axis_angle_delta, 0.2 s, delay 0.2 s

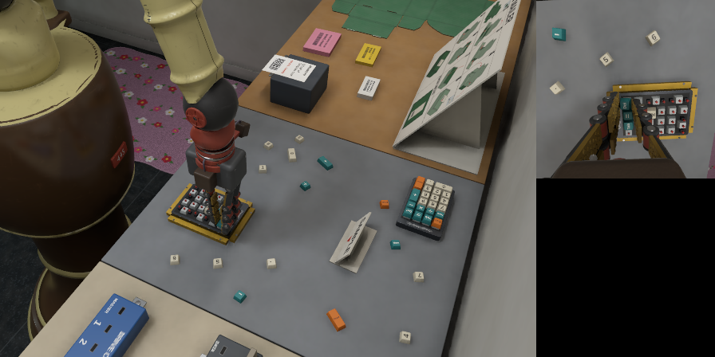R 471 -100 47, -1 0 -100, -98 19 1, 19. Base. Camera 708 -622 779, -18 65 -74, 96 27 0

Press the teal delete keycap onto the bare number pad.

position: -0.2 0.0 0.0; rotation: -0.08 -0.98 -0.19 0.1; gripper: 2.7
base: 0.0 0.0 0.0
